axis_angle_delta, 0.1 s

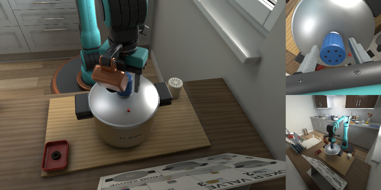R 690 -93 209, 0 0 -100, 75 66 0, 66. Camera 1046 -266 614, -55 37 -75, 50 86 6

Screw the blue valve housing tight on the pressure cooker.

position: 0.0 0.0 0.0; rotation: 0.13 -0.01 -0.99 0.6
